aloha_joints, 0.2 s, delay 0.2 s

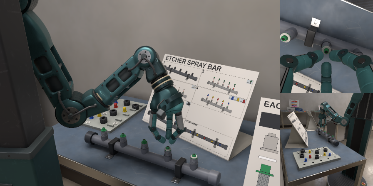R joints 75 11 117 -31 -99 -142, 119 -371 120, -1 1 -100, 59 80 0, 13, tips 0 -15 153, 12 7 153, -13 7 152. Torso joints 714. Base. Camera -610 -416 556, 92 15 -37, 14 -99 -6
[1.315, 0.187, 2.042, -0.535, -1.727, -2.474, 0.08, 0.000, -0.015, 0.153, 0.012, 0.007, 0.153, -0.013, 0.007, 0.152, 0.714, 0.000, 0.000, 0.000]

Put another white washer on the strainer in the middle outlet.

[1.301, 0.190, 2.061, -0.539, -1.749, -2.484, 0.08, 0.000, -0.015, 0.153, 0.013, 0.007, 0.153, -0.013, 0.007, 0.152, 0.714, 0.000, 0.000, 0.000]
